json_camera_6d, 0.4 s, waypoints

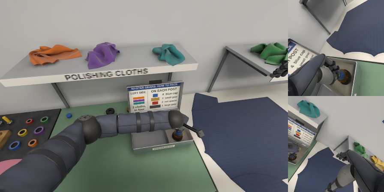R 435 -32 373, 0 73 68, 0 -68 73, 96, tips 15 -12 123, 21 106 124, 4 106 125, -13 107 122, -28 104 102. L 189 179 666, 0 73 69, -59 55 -59, 0, tips 15 -42 124, 24 -50 125, 6 -49 125, -10 -41 60, -21 -40 54. Head 0 43. Camera 679, 0 -73 -68
{"right": {"position": [0.435, -0.032, 0.373], "rotation": [-1.000, -0.001, 0.000, 0.001, -0.681, 0.732], "gripper": 0.096, "thumb": [0.015, -0.012, 0.123], "index": [0.021, 0.106, 0.124], "middle": [0.004, 0.106, 0.125], "ring": [-0.013, 0.107, 0.122], "little": [-0.028, 0.104, 0.102]}, "left": {"position": [0.189, 0.179, 0.666], "rotation": [0.807, 0.402, -0.432, -0.591, 0.555, -0.586], "gripper": 0.000, "thumb": [0.015, -0.042, 0.124], "index": [0.024, -0.050, 0.125], "middle": [0.006, -0.049, 0.125], "ring": [-0.010, -0.041, 0.060], "little": [-0.021, -0.040, 0.054]}, "head": [0.000, 0.750]}

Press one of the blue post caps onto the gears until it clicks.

{"right": {"position": [0.436, -0.032, 0.374], "rotation": [-1.000, -0.001, 0.000, 0.001, -0.681, 0.732], "gripper": 0.096, "thumb": [0.015, -0.012, 0.123], "index": [0.021, 0.106, 0.124], "middle": [0.004, 0.106, 0.125], "ring": [-0.013, 0.107, 0.122], "little": [-0.028, 0.104, 0.102]}, "left": {"position": [0.189, 0.188, 0.675], "rotation": [0.812, 0.393, -0.431, -0.584, 0.554, -0.594], "gripper": 0.000, "thumb": [0.021, -0.082, 0.100], "index": [0.018, -0.030, 0.115], "middle": [0.004, -0.031, 0.113], "ring": [-0.010, -0.042, 0.058], "little": [-0.021, -0.041, 0.053]}, "head": [0.000, 0.750]}
